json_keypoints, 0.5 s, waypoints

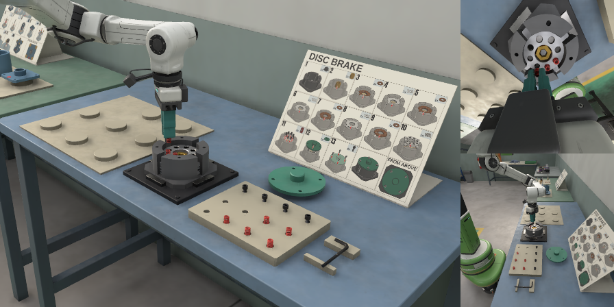R 637 -123 110, 0 0 -100, -50 -86 0, 10. Base. Camera -155 -1061 641, 66 61 -43, 69 -73 3
{"arm": {"points": [636.8, -123.1, 230.5, 644.3, -110.1, 110.5, 629.1, -136.1, 110.5]}, "base": [0.0, 0.0, 0.000]}

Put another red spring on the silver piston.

{"arm": {"points": [636.5, -122.7, 219.3, 641.4, -114.0, 99.3, 631.4, -131.4, 99.3]}}
